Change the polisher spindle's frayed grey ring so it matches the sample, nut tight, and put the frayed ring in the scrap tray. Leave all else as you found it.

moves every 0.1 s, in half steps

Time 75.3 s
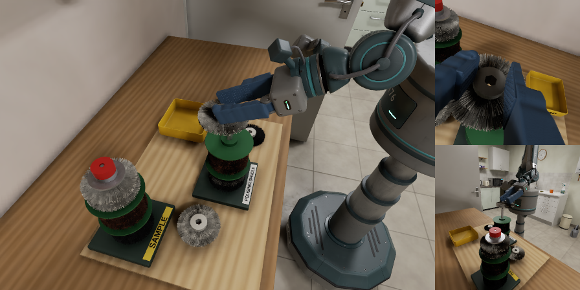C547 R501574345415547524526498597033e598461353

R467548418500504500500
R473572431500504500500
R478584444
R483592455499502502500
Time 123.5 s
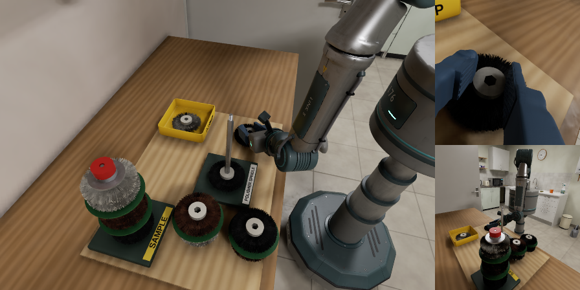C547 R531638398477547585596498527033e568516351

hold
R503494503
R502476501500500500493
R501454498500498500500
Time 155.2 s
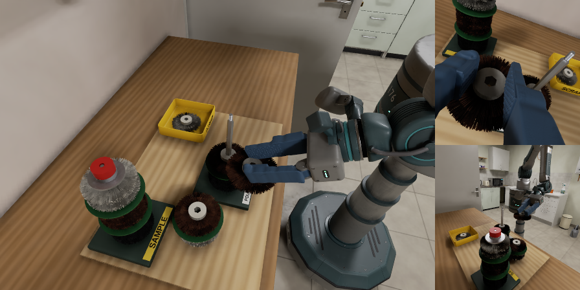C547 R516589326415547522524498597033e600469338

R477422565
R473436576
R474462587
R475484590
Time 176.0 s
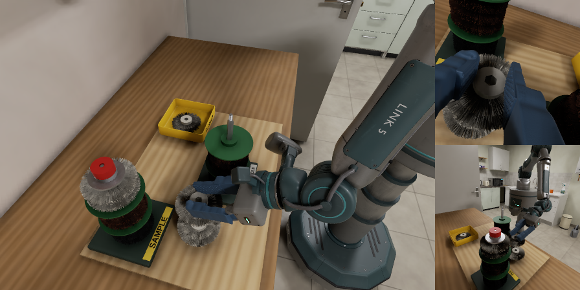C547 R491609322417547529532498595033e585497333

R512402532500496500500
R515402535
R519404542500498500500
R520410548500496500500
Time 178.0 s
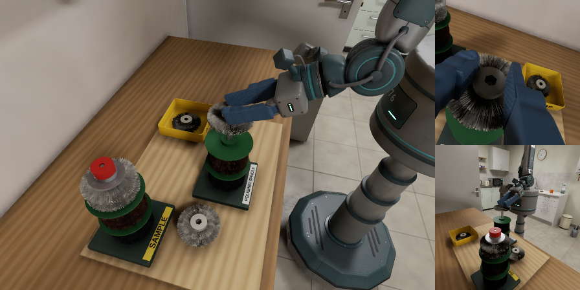C547 R507582355415547523525498597033e594464356

R502550501
R502554501
R502546501
R502532501
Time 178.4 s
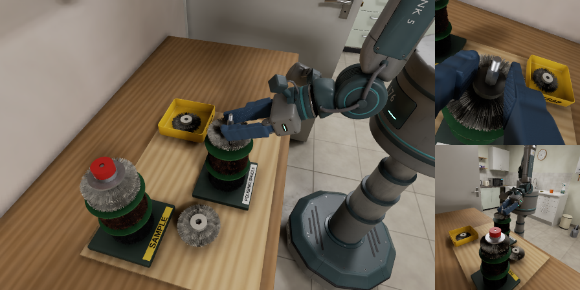C547 R506594355415547523524498597033e587473352

R504514501
hold
hold
R502500501500500498510
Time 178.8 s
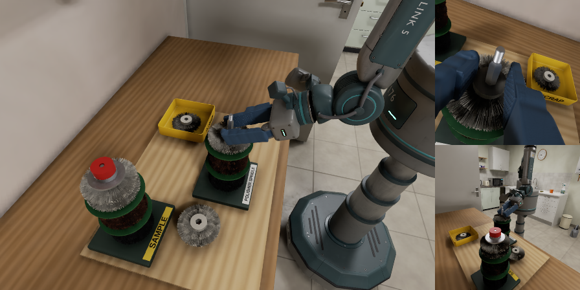C547 R507596355414546523525498597033e586474352

hold
hold
R502500501500500500500
R505496503
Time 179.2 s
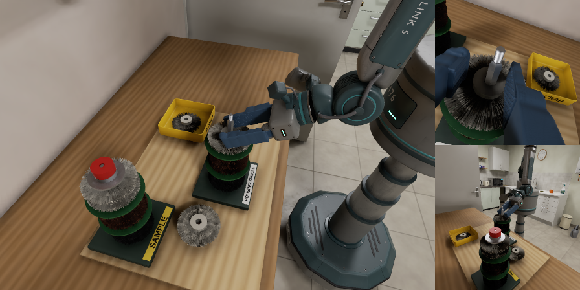C547 R507596355414547523525498597043e586474351

R511482503
R521464503
R533450498
R536448489500502500500
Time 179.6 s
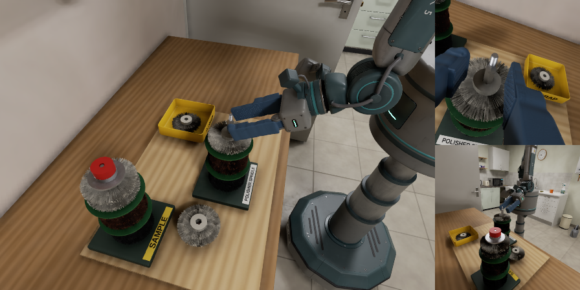C547 R511588354415547523525498597043e591468352

R529464468
R518486448500502500500
R500510428500504500500
R488530419500504500500
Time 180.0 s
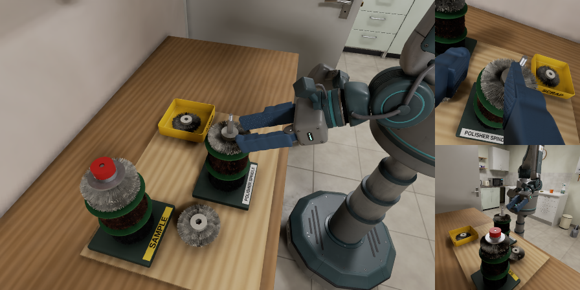C547 R514586344415547525527498596043e596467346

R479548421500504500500
R473556431500504500500
R467564441498504501500
R464570450498502501500
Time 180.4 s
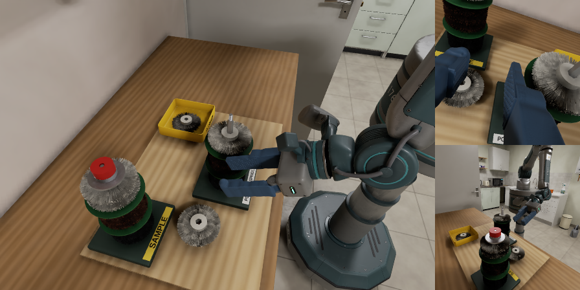C547 R506601326416547528531498595043e593482334

R462576459498502501500
R460578467500502500500
R459580478500502500500
R460578486
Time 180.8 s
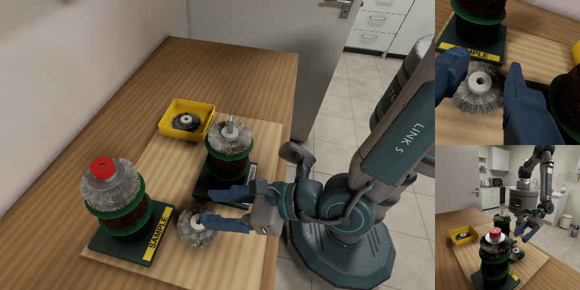C547 R498616320417547531533497594043e586502328

R469564496498500501500
R479542501
R491518503
hold
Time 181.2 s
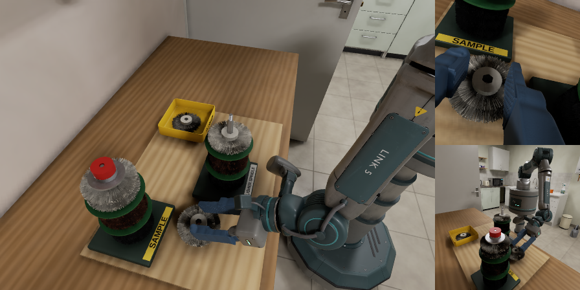C547 R493627319417547531534498594043e583513327

R501496502
hold
R501498502
R497506503
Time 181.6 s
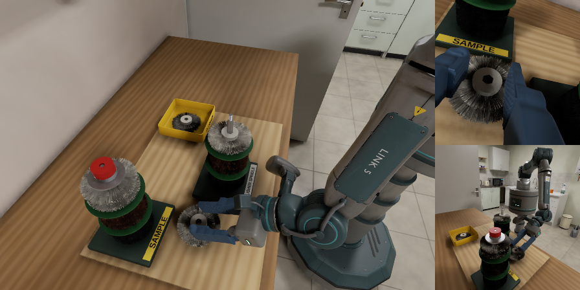C547 R493627319417547530533498594043e583513327

R491512505
R489516504
R490514501
R496506501
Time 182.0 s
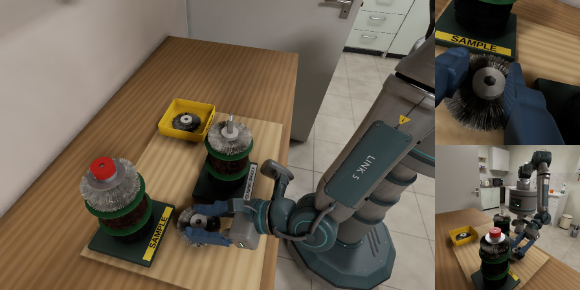C547 R490631319417547530533498594043e582517328

hold
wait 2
R503498501500500500485
hold
hold
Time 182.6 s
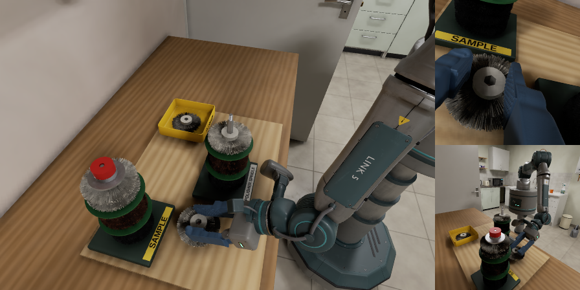C547 R490631319417547530533498594040e582518328

hold
R501494504
R502474506500498500493
R503448508
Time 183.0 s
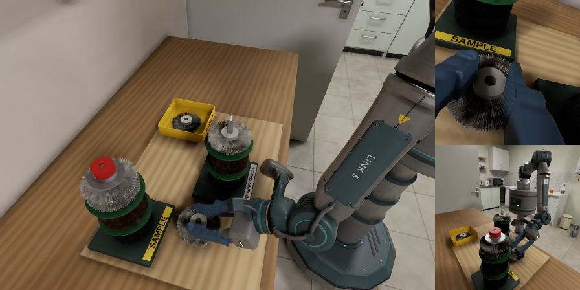C547 R490630319417547530533498594033e582516328

R506420513500500500504
R509402520500498500500
R509392527
R510392530500498500500
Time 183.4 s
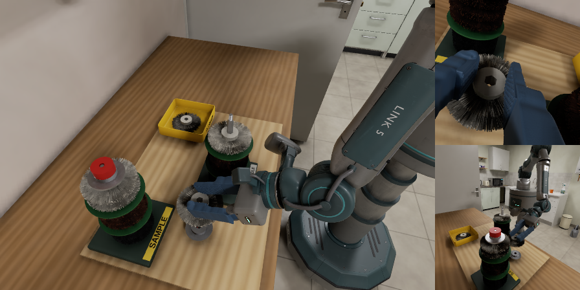C547 R491613322416547528531498595033e584497333

R512394532500496500500
R515396535501496502500
R517400543501496502500
R520404548500496500500
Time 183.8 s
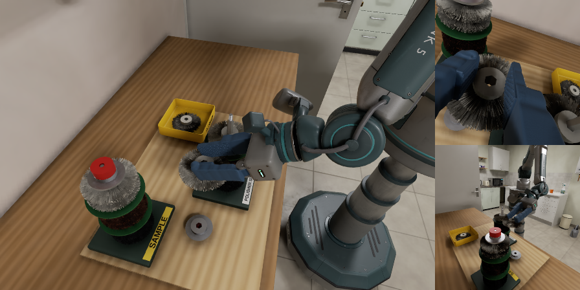C547 R494589330415547525527498596033e590477342

R528414559
R535428569500498500500
R541454578
R543480582500498500500
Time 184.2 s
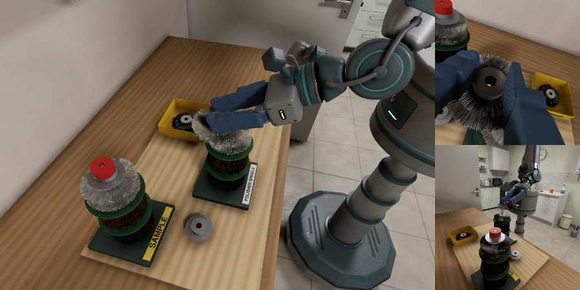C547 R501574345415547523525498597033e598461353

R535506568
R523518544
R513516522
hold
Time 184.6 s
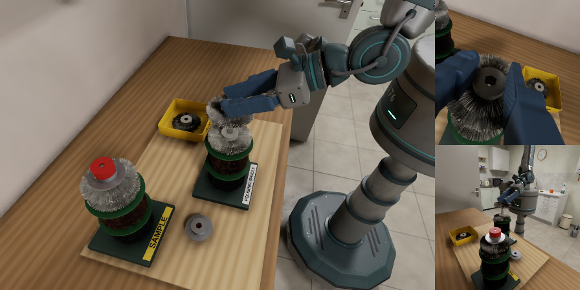C547 R506576354415547522524498597033e597459358

hold
hold
hold
R502514501500502502500
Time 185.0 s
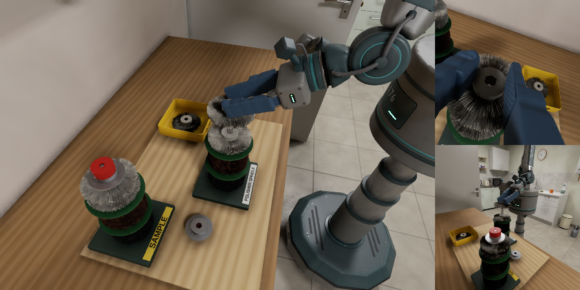C547 R506577355415547522524498597033e597459358

R502532501500504502500
R502542500
R502544501
R502542501
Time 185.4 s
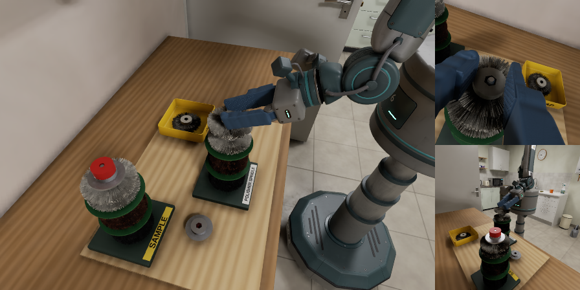C547 R506585355415547524526498597033e592466354

R502534501
R502518501
hold
hold
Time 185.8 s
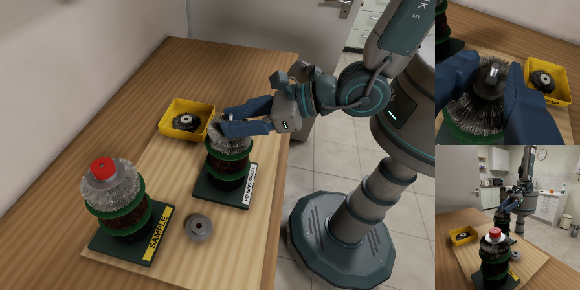C547 R506590355415546524526498597033e589470353

R502500501500500498510
hold
hold
hold
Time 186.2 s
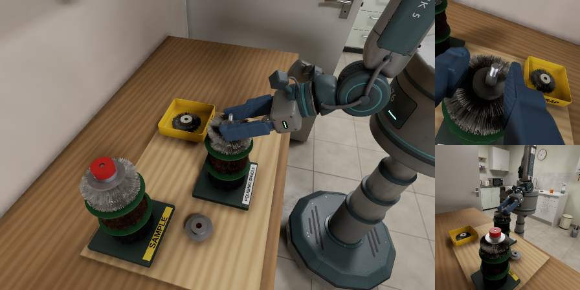C547 R506590355415547524526498597043e589470353

R507488502
R516470504
R526456497
R533454485
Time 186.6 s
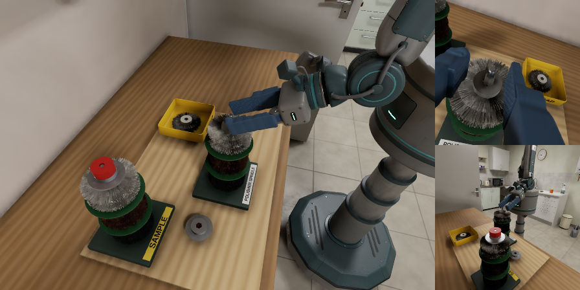C547 R510584354415547524526498597043e593465353

R527468462500502500500
R516490434
R504516414500502500500
R493538411500504500500
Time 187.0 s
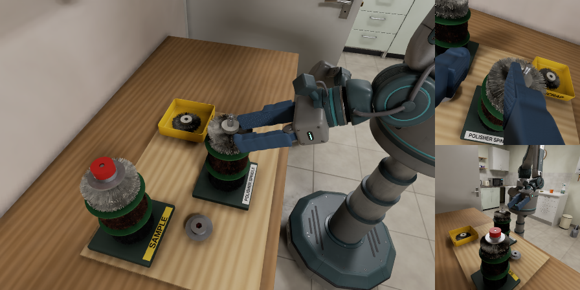C547 R512584339415547525528498596043e598465346

R482554418
R476566430500502500500
R473576443498502501500
R468584455498502501500
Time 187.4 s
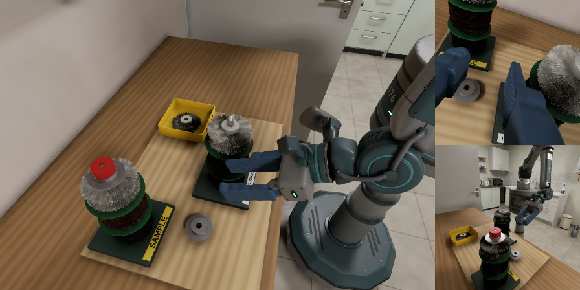C547 R506600324416547528531498595043e593481333

R465588467500502500500
R463590476500502500500
R463592484498502501500
R462592493
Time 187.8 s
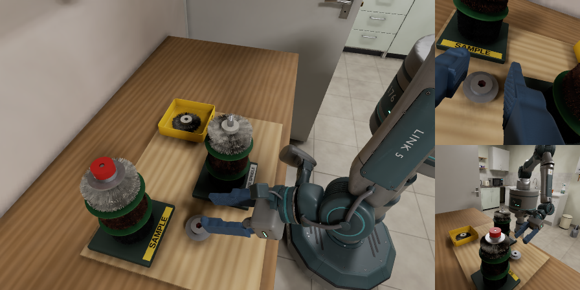C547 R498621318417547531534498594043e587503327

R466580501
R473560507
R484536508
hold
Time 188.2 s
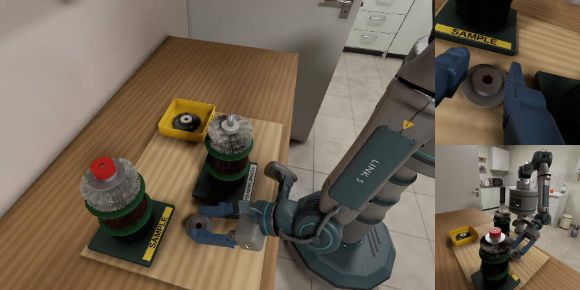C547 R493633319417547530533498594043e582518327

hold
R503496501500500500500
hold
hold
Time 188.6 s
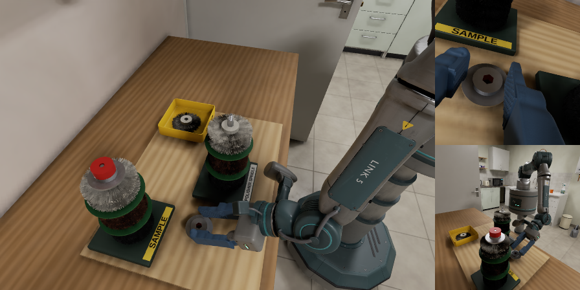C547 R493633319417547530533498594043e582518327

R497504503
R491512505
R489514504
R490512501
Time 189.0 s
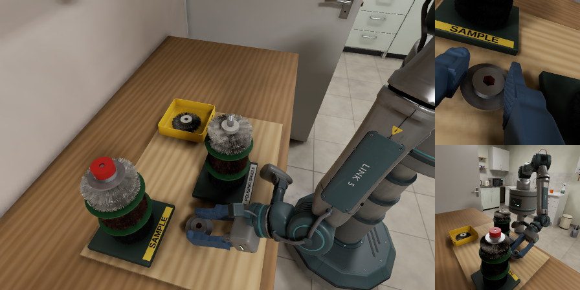C547 R490636319417547530533498594043e581521328

R496506501
hold
hold
R501498504500500500485
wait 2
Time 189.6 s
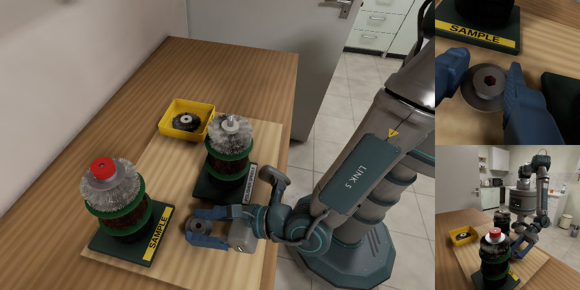C547 R490636319417547530533498594043e581523328

hold
hold
hold
R503486503500500500492
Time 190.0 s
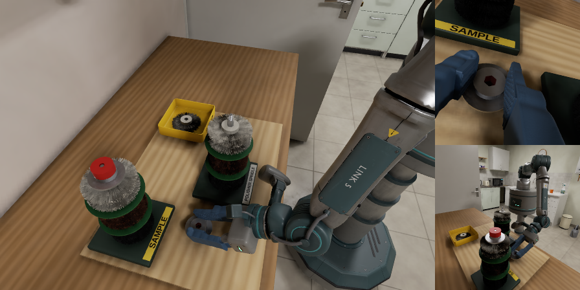C547 R490636319417547530533498594033e581523328

R504464505
R503432509
R506406517500498500500
R510392524
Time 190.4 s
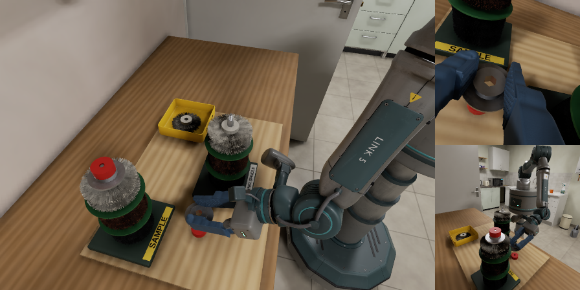C547 R491621322417547529531497595033e582510330

R512390530500498500500
R512392532501496502500
R513394534501496502500
R516396539500496500500
